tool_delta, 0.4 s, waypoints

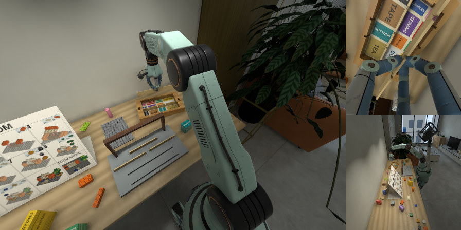R -100 441 601, 2 100 -5, -34 5 94, 0, tips 0 -10 146, 5 4 146, -5 4 146. Base. Head -34 49. Camera 1529, 0 75 66, 100 0 0

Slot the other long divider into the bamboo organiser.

R496517604498502500525t500524485i474484478m526484477
